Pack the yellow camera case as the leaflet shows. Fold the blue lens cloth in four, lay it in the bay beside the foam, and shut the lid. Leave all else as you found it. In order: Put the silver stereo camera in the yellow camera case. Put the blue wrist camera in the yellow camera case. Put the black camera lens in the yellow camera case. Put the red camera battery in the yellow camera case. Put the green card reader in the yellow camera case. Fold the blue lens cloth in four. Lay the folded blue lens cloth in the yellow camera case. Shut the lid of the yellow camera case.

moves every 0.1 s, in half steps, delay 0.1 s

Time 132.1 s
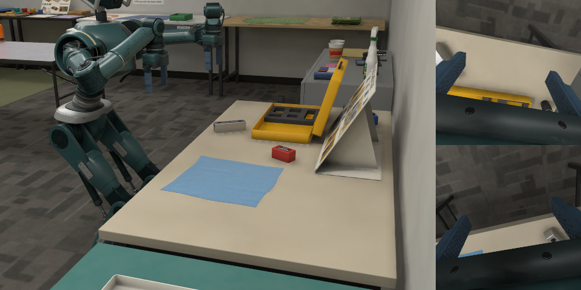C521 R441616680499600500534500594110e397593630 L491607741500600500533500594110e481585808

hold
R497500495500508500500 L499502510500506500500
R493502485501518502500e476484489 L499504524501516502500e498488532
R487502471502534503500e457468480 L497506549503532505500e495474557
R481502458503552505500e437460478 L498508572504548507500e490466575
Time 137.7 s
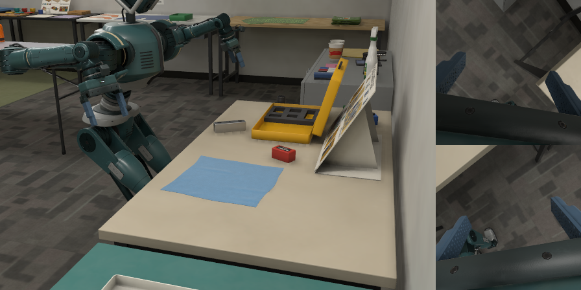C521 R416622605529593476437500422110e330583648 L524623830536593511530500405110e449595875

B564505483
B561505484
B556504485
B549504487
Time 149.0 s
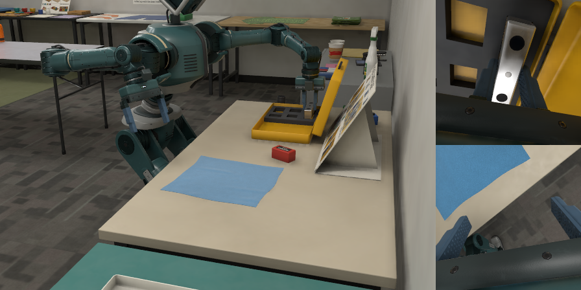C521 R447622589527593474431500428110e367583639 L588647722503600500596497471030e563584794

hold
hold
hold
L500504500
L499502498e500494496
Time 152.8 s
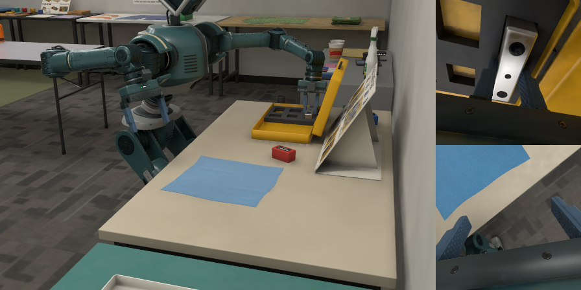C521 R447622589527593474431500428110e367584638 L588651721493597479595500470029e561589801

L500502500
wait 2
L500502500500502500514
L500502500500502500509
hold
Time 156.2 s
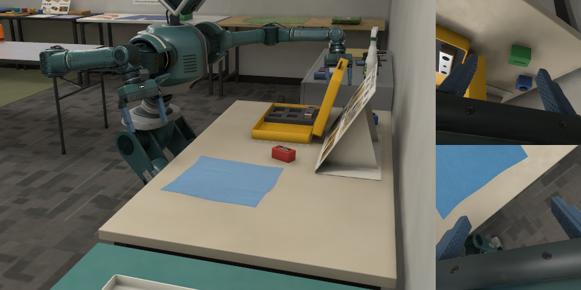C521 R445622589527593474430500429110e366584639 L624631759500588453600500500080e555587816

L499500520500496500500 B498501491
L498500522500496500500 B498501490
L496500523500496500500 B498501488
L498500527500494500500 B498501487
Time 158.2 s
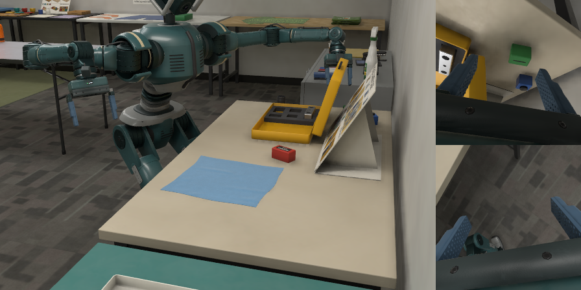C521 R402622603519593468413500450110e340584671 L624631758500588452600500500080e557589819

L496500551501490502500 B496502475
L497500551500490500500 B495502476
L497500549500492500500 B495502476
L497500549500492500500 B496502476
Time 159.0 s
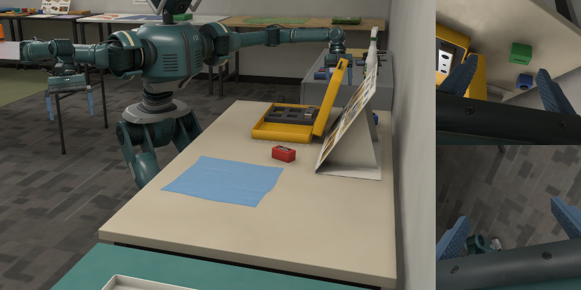C521 R381622615514593465407500463110e330584691 L624631758500588452600500500080e557589819

L498500542501492501500 B496502479
L497500541500492500500 B496502480
L496500540500492500500e481504523 B497502481
L498500538500494500500e483504522 B497502482
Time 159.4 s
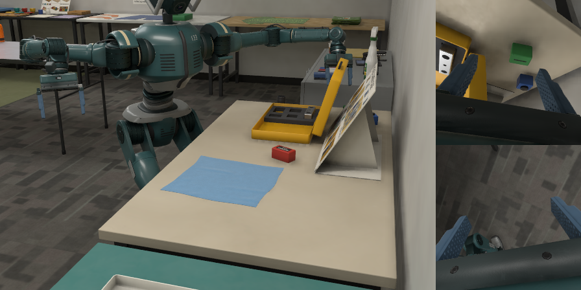C521 R373622621512593464405500469110e326584701 L624631757500588453600500500080e557589819

Re498500499 L500500534500494500500e484508518 B497501483
L499500533500494500500 B497501484
L497500529500494500500 B497501485
L497502529500494500500 B498502486
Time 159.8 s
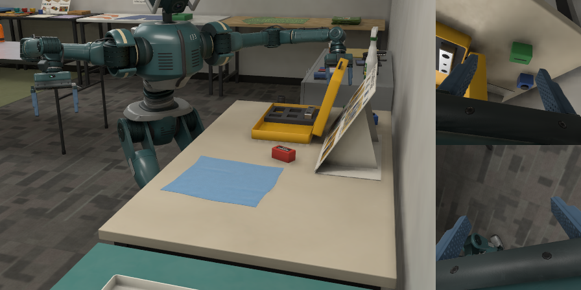C521 R366623626510593464403500474110e323584708 L624631757500588453600500500080e557590818

L497500526500496500500 B498501487
L500500523500496500500 B498501489
L500500520500496500500 B498501491
L500500517500496500500 B498501492
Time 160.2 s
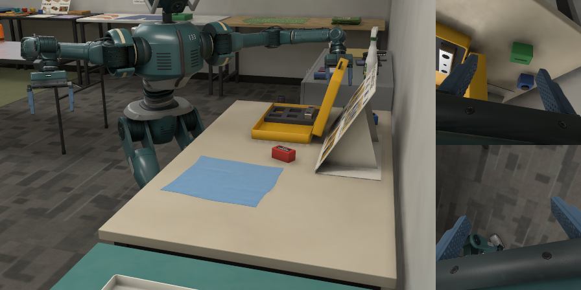C521 R361623630508593464402500478110e322584714 L624631757500588453600500500080e558591818

L499500512 B499500493
L499498509 B499500495
L500500507500498500500 B500500497
B500501498
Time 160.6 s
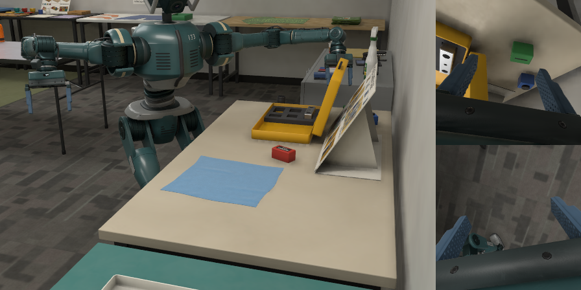C521 R359623632508593464402500480110e321584717 L623631757500588453600500499080e557591818

hold
L500500500
hold
hold
hold
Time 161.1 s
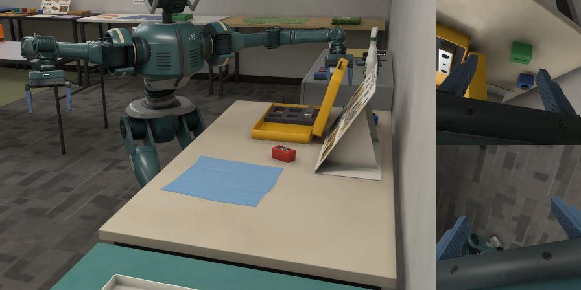C521 R359622632508593464402500480110e321584718 L624631757500588453600500500080e558591818

E505500
E524500
E555500
E586500
E605500
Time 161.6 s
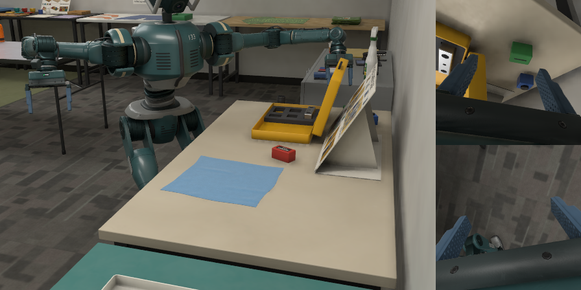C521 R359622632508593464402500480110e321584718 L624631757500588453600500500080e558591818

E605500
E584500
hold
hold
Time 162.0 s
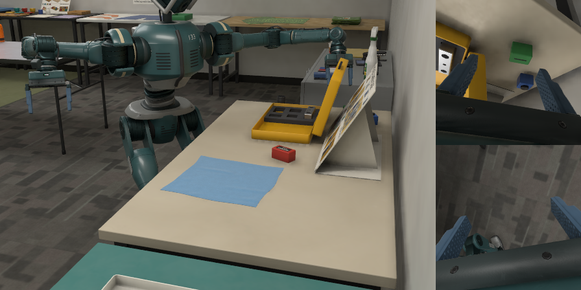C521 R359622632508593464402500480110e321584718 L624631757500588453600500500080e558591818

hold
hold
hold
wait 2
L504500499498490505492
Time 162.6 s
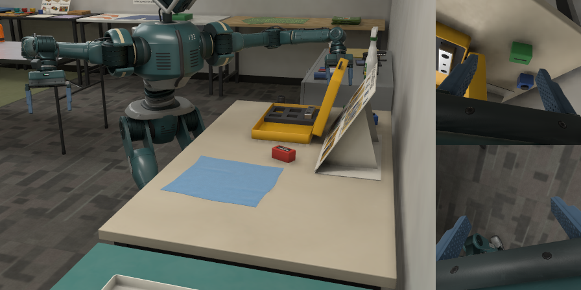C521 R359622632508593464402500480110e321584718 L624631757500588453600500500080e558591818

L510500498496476512500
L518500496495460521500
L523498493493448528500
L527498492491442533500
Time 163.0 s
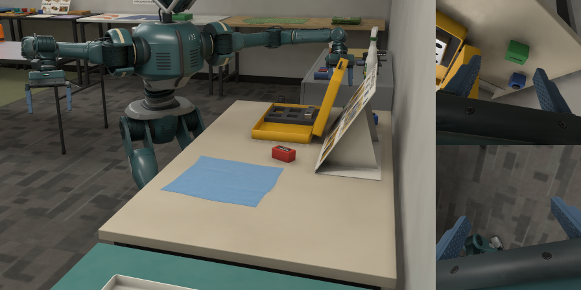C521 R359622632508593464402500480110e321584718 L626631756500587450598509516072e558590817

L526500490490440536500
L526500490490438536500
L527500488491440538500
L527500488489440538500
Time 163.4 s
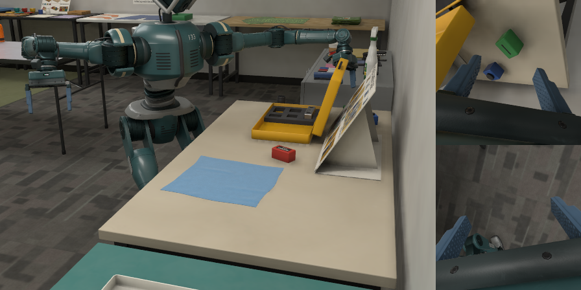C521 R359622632508593464402500480110e321584718 L632631754501583445576536555072e561590813

L527500486489440540500
L525498486489442540500
L523500483489442540500
L523500483488442543500
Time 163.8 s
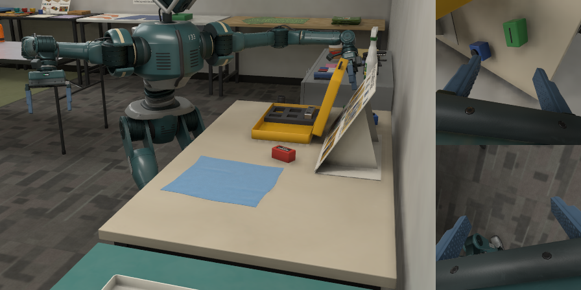C521 R359622632508593464402500480110e321584718 L637631751502579439531558576072e565589808

L523500481489444545500
L520502480489446545500
L519502478487446545500
L518502478487446545500
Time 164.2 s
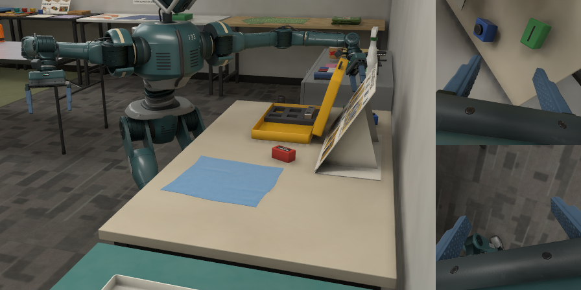C521 R359622632508593464402500480110e321584718 L642631747503575434477565573072e568589803

L517502477488446547500
L514502475489448549500
L511504472489450549500
L509506473487450550500
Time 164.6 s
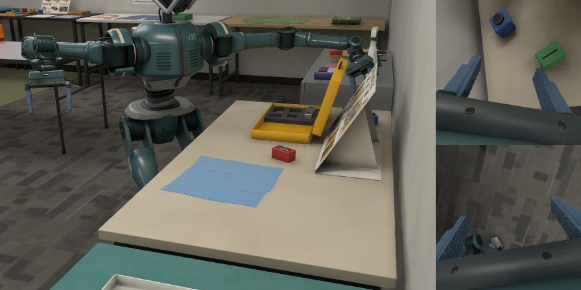C521 R359622632508593464402500480110e321584718 L646632741504570428430553548072e570589798

L508508471487450550500
L509510467487452552500
L508512459487454552500
L506520447489464540500
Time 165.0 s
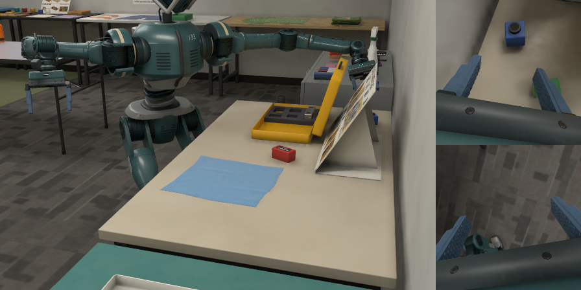C521 R359622632508593463402500480110e321584718 L648633735505565424403523513072e572590794

L501526435493476526500
L500528436497488514500
L498526443
L498520454
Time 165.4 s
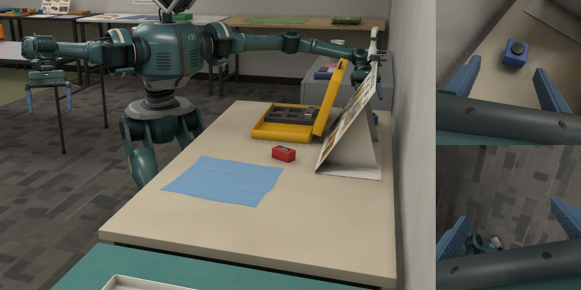C521 R359622632508593464402500480110e321584718 L648638722506562421400500493072e574592788

L496516465
L497508482
hold
hold
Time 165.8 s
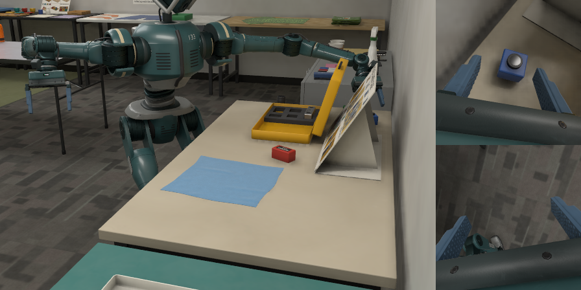C521 R359622632508593464402500480110e321584718 L647642714506562421400500493072e575593784

L500500500
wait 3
L502500499
hold
hold
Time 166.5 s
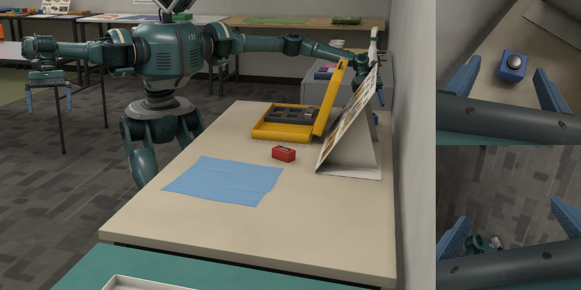C521 R359622632508593464402500480110e321584718 L647642714506562421400500493072e575593784

hold
L495510493
L490522485
L487530477
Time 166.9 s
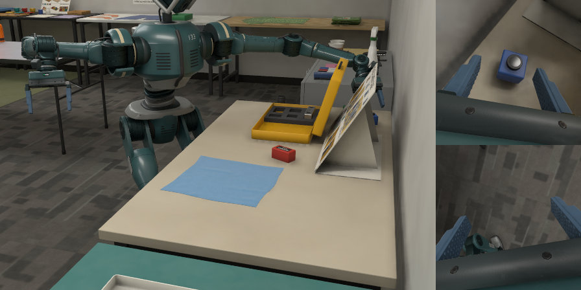C521 R359622632508593464402500480110e321584718 L647643713506562421400500493072e575594784

L488534474e503520490
L493530475500502500500e504522482
L499524479e501520480
L500512487
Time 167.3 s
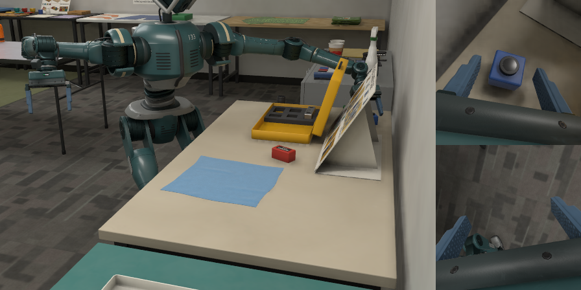C521 R359622632508593464402500480110e321584718 L645650708505562421400500494072e575597781

hold
hold
L501500502500500500460
L500500500500500500460
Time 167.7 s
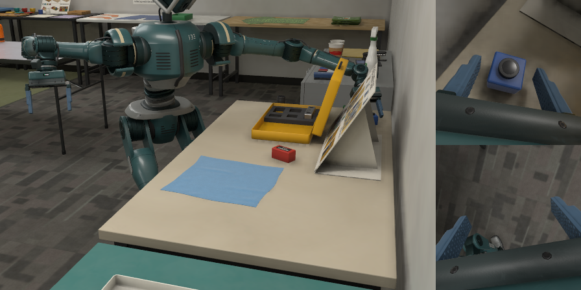C521 R359622632508593464402500480110e321584718 L645651707505562421400500494072e575598780

L500500500500500500460
L500500500500500500460
L500500500500500500460
L500500500500500500460
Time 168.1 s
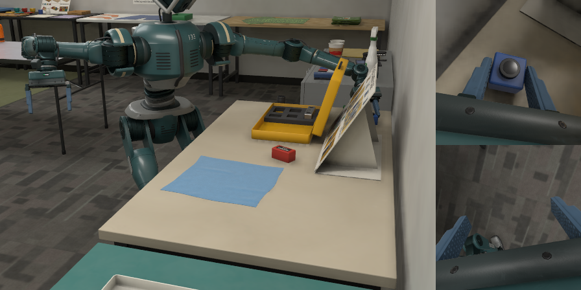C521 R359622632508593464402500480110e321584718 L645651707505561421400500494044e575598780

L500498500500500500490
L503486503500500500490
L506472511500500500490
L508460527
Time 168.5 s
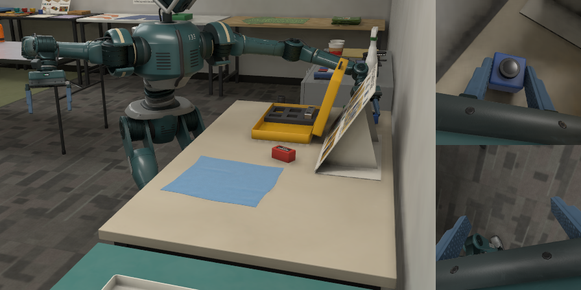C521 R359622632508593464402500480110e321584718 L645648708505562421400500494043e575597781

L506454538
L506462538
L504474528
L501488515
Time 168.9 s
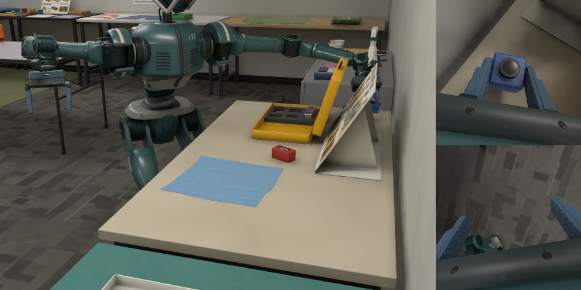C521 R359622632508593463402500480110e321584718 L647641715505562421400500494043e575595785

hold
hold
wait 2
Le498512501
hold
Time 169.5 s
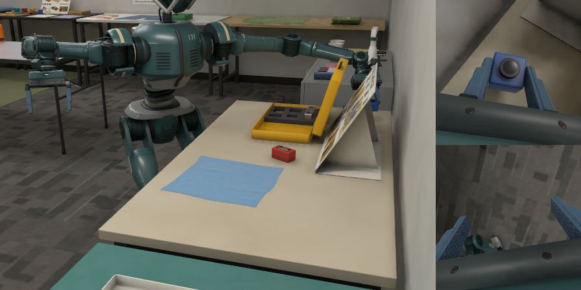C521 R359622632508593464402500480110e321584718 L647640716505562421400500494043e575594786

L500500500e498514501
Le496514501
hold
Le499514498
